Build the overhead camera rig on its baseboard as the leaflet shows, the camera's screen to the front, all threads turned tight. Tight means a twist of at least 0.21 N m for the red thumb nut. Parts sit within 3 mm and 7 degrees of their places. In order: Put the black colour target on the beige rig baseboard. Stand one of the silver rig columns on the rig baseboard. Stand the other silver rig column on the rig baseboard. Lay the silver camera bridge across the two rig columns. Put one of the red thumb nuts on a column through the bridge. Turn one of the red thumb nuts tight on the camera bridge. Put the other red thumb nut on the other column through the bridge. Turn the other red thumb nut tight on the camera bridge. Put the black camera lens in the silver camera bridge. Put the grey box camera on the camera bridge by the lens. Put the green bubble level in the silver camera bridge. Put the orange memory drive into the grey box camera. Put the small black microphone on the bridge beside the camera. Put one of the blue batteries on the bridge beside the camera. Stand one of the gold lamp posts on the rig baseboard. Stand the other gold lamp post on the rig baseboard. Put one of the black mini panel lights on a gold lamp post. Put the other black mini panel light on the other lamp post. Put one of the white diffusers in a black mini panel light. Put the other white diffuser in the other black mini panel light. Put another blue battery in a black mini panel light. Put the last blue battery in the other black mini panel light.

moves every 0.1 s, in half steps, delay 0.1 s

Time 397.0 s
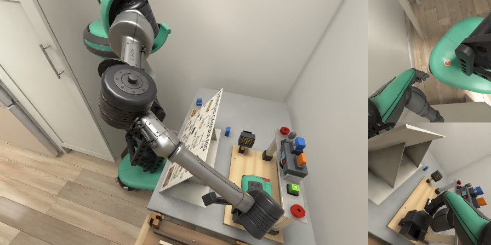C546 R549633300522598496528498596000t515540623i523553625m506552625r490543556l478542551e472551316 L429744510437575481424435492096t515512623i521394624m504394625r487393622l472396602e427611502

hold
R498506501502500499500
R500512500506500498500
R500510500
Rt501510497i499495499m499493497
Rt500503499i500498499m500497499
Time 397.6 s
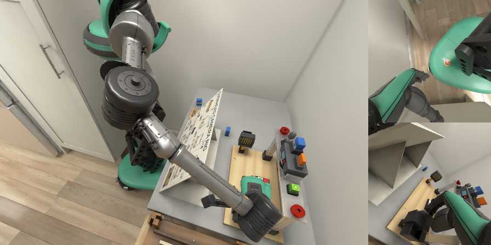C546 R549634300523597498528496596000t515540623i523553625m506552625r490543556l478542551e473552317 L429744510437575481424435492096t515512623i521394624m504394625r487393622l472396602e427611502

R499502498t500499500i500500499m500501500
Rt500498500i500501499
Rt500498500i500502500m500502499
Rt501497500i500503500m500502499
R500500500t501495500i500504500m500503499
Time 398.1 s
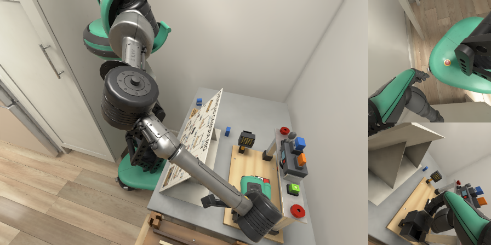C546 R549634300523597498528496596002t514538623i524555625m506555625r490543556l478542551e473552317 L429744510437575481424435492096t515512623i521394624m504394625r487393622l472396602e427611502

Rt501495501m500503500
R500498500t501495501
R500482500t500496501
R500460500500498500500t500493501i500504500m500506500r500499502l500499501
R500434500498492501500t500492500i500507500m500509500r501497503l501497503
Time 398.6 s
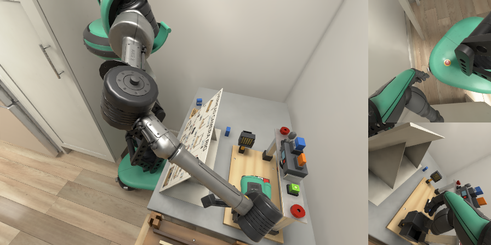C546 R549633300522597498528496596010t515533623i524559625m506558625r490543556l478542551e472552316 L429744510437575481424435492096t515512623i521394624m504394625r487393622l472396602e427611502

R498416501494484502500t500495500r500499505l501498505
R500400504491474506500i500505501r500499503e494472496
R501392508488466507500t500500501r499501505e501474497
R500392522488462507500r500499505l500501503e504476499
R496402538488462509500r500499505e499476498
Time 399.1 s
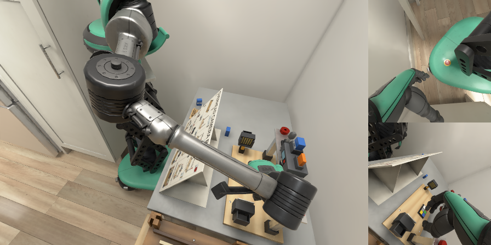C546 R549611301521598496511502599025t515526624i524567625m506567625r490541561l479539556e469545315 L429744510437575481424435492096t515512623i521394624m504394625r487393622l472396602e426611502

R489420565488464509500l500500502e489482500
R484438586488464507500l500500501e482486498 Le493502498
R480462602490468506500e480492499
R480482613491472506500l500500501e485496500
R480494618493476505500e489496500
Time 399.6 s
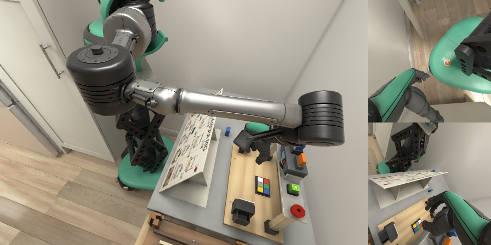C546 R545593321517598490477514596025t515527625i524567626m506567625r490540566l478540559e465540315 L429744510437575481424435492096t515512623i521394624m504394625r487393622l472396602e426611502

R480498618493478505500e498496501
R480500618493478505500l501499501e506498500
R480500618493478505500e517498500
R478500618495478504500e528496500
R478500618495478504500e539496502
